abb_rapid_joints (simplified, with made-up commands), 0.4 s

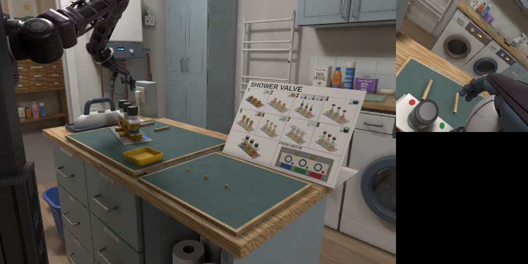R joints -48 139 20 99 -96 69 -53, 499 -377 206, 0 0 -100, 18 -98 0, 69, tips 13 -2 105, 20 80 105, 5 80 105, -8 34 55, -18 32 50. Torso joints 713. Base. Camera -848 -341 372, 93 -26 -27, -27 -96 0
MoveAbsJ [-47.9,139.1,19.6,98.9,-96.4,68.5,-53.2], v10, fine, tool0;
g_MoveTo 69.4;
Set_thumb [12.6,-1.8,104.6];
Set_index [20.1,79.9,105.3];
Set_middle [5.1,80.4,105.3];
Set_ring [-8.0,34.2,55.1];
Set_little [-17.9,32.5,49.7];
Set_torso [712.5];
Set_base [0.0,0.0,0.0];

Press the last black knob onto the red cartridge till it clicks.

MoveAbsJ [-34.4,134.3,11.6,116.2,-99.9,71.5,-46.9], v200, fine, tool0;
g_MoveTo 70.2;
Set_thumb [12.7,-2.2,104.6];
Set_index [20.0,80.2,105.3];
Set_middle [5.0,80.8,105.3];
Set_ring [-8.0,34.7,55.1];
Set_little [-17.4,32.6,49.4];
Set_base [0.1,0.1,0.0];
